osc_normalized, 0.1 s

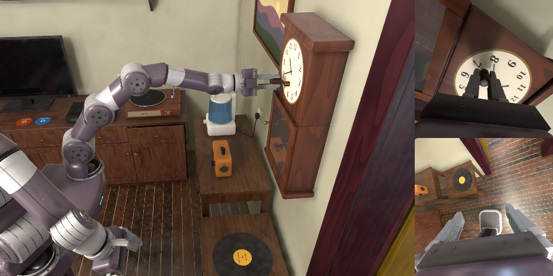R 353 -223 1289, 35 25 -90, 12 -97 -22, 94. L 746 387 1505, 99 15 0, -5 34 94, 21. Camera 570 -666 1997, -6 81 -58, 100 6 -1

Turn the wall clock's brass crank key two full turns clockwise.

[-0.003, 0.001, 0.001, 0.000, 0.000, 0.000, -1.00, 0.002, -0.020, 0.036, 0.284, 0.045, 0.005, 0.73]
